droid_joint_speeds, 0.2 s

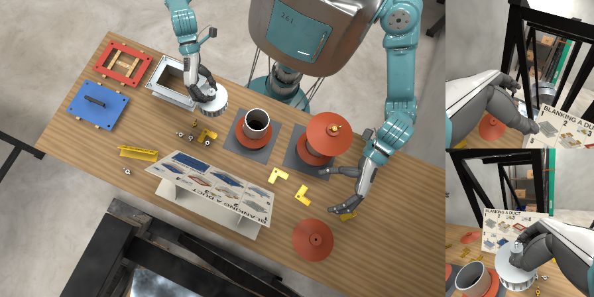R joints 28 43 -21 126 58 -69 58, 444 -130 311, -4 67 -74, 100 5 0, 22, tips 15 29 124, 22 65 124, 4 66 124. L joints 27 35 4 119 35 -78 79, 550 311 381, 53 -62 -57, -74 -67 4, 86, tips 15 4 124, 21 -97 126, 4 -98 126. Torso joints 404. Base. Camera 814 132 1251, -24 -14 -96, -52 85 1

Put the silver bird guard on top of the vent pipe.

[-0.02, 0.02, 0.02, 0.02, 0.01, 0.01, 0.00, 0.93, 0.000, 0.000, 0.000, 0.000, 0.000, 0.000, 0.000, 0.000, 0.000, 0.00, 0.00, 0.00, 0.02, -0.01, -0.01, 0.01, 0.10, 0.000, 0.000, 0.000, 0.000, 0.000, 0.000, 0.000, 0.000, 0.000, 0.000, 0.049, 0.196, -0.32]
